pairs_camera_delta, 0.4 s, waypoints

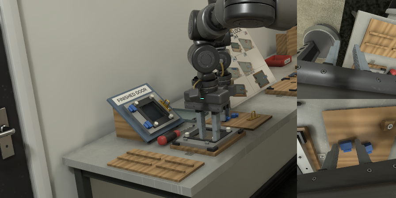R 273 59 1700, 11 96 26, 48 -29 83, 38. L 161 94 1249, 11 96 27, -78 -8 62, 31. Base. Camera 560, -11 -96 -27

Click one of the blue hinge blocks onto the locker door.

R: position x=+0 y=+2 z=+0 rotation rx=+0.0 ry=+0.0 rz=+0.1 grip=-38 | L: position x=+0 y=+0 z=+0
